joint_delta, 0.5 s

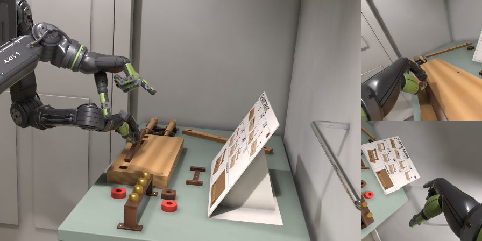R joints 50 50 -49 132 24 -71 31, 502 -151 311, 54 -8 -84, 74 52 43, 72, tips 15 -12 123, 15 105 124, 6 43 75, -10 40 66, -22 39 60. L joints 1 11 -27 106 -60 -100 101, 418 300 82, 40 42 -82, -9 -87 -49, 5, tips 15 -37 123, 24 -56 126, 6 -58 125, -10 -43 55, -22 -42 51. Torso joints 461. Base. Camera 736 -1162 547, -11 96 -25, 99 13 7

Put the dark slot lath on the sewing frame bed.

R500500500500500500500499t500500500i501500500m500500500r500501500l500501500 L507491502485508496489495t499493498i498506497m500508496r500501501l500500500 B500500500
